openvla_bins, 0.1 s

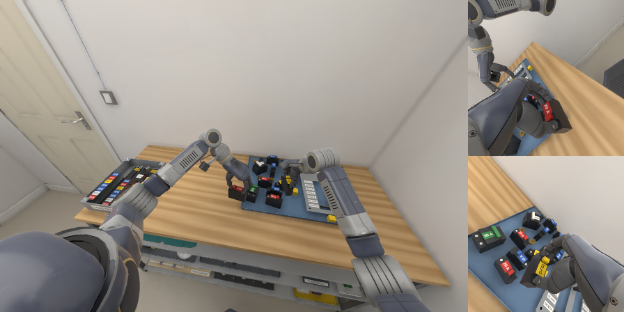R 243 102 684, 1 78 63, -7 -63 78, 40, tips 15 18 125, 24 73 126, 6 73 126, -10 42 57, -22 41 51. L 17 132 639, 1 77 63, -93 -22 28, 39, tips 15 -17 125, 24 -70 125, 6 -70 126, -10 -43 56, -22 -42 51. Base. Head 19 39. Camera 679, 0 -78 -63

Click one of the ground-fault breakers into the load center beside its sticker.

120 126 131 127 110 113 63 129 137 125 127 123 127 127 124 127 128 128 128 128 128 128 128 128 128 128 128 128 64 128 127 128 128 128 128 128 128 128 128 128 128 128 128 128 128 128 128 128 128
